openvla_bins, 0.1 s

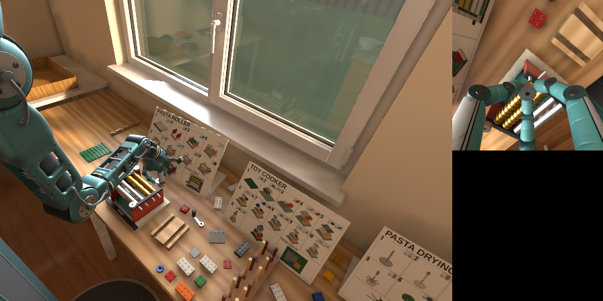R -274 123 994, -10 76 65, -49 53 -69, 20, tips 0 -18 152, 16 9 152, -15 9 152. Base. Camera 918, 10 -76 -64

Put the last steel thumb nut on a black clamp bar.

128 130 129 128 128 128 9 128 128 128 128 128 128 128 128 128 128 128 128
